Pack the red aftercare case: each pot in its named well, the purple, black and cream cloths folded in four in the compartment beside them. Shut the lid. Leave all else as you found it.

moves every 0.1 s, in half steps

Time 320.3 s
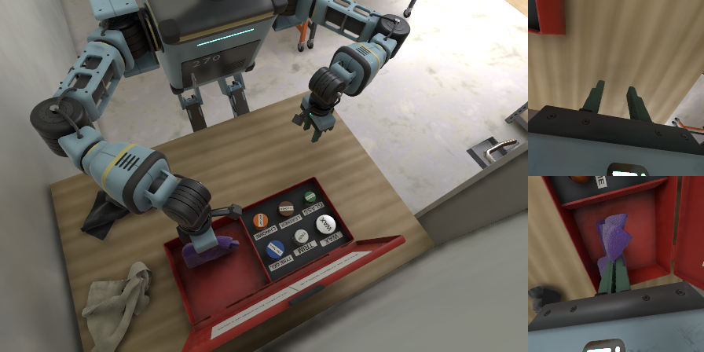C563 R474687294506599487544486411004e405629341 L548693386500600500456500590041e601645442

R505506493498500499500
R510514484497500497500
R512520477495500496500
R514520473495500496500
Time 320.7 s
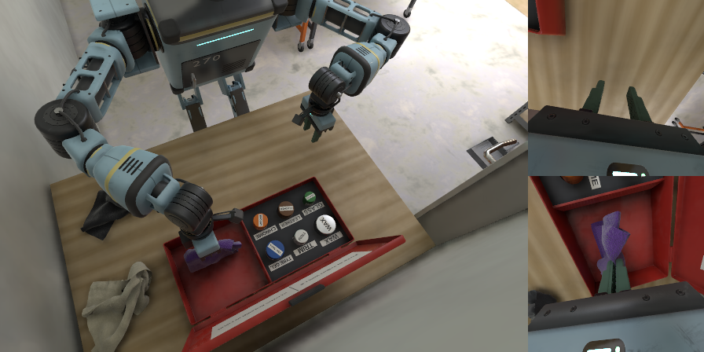C563 R476689291507599485544483412004e407631341 L548693386500600500455500590041e601645442

R513520475494500498500
R513522475492500497500
R512522477493500495500
R512524477495500496500
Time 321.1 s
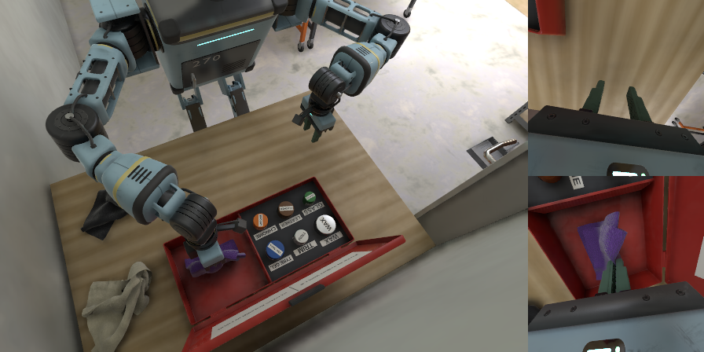C563 R479694286510598481544478413004e410634340 L548693386500600500455500590041e601645442

R512524477494500498500
R512524477492500497500
R512526479493500495500
R510526478495500496500
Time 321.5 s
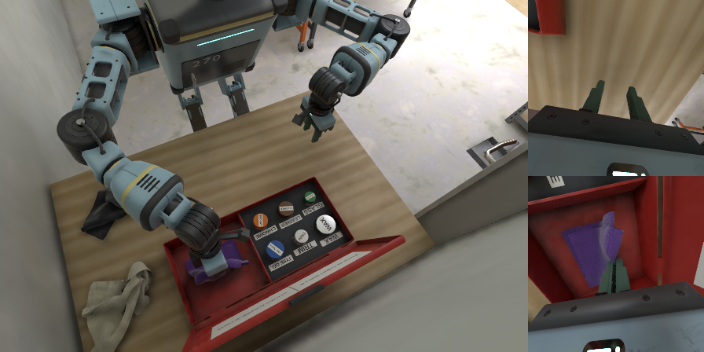C563 R481700281512596476543473414004e414637340 L548693386500600500455500590041e601645442

R511524476494500498500
R512524477492500497500
R514524479493500495500
R512524479495500496500
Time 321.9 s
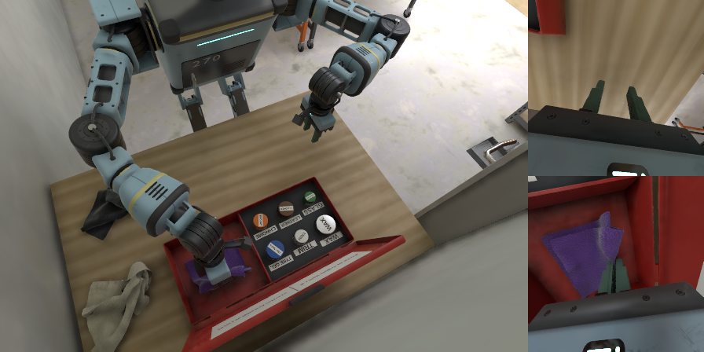C563 R484705276514595472543469415004e418641340 L548693386500600500455500590041e601645442

R511524481494500498500
R509522482
R508522484
R510520484
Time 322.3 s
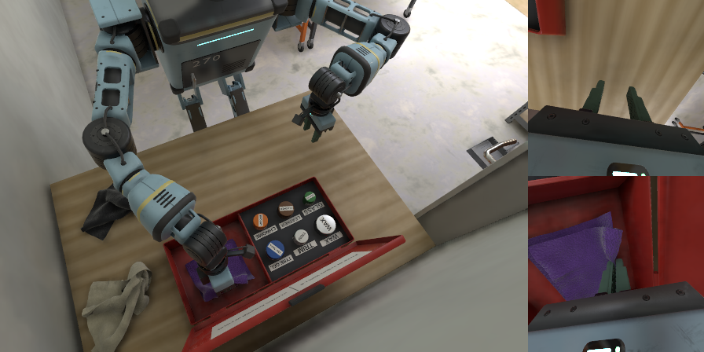C563 R486710272515594470543466416004e423645341 L548693386500600500455500590041e601645442

R507520486
R506518489
hold
R501502498
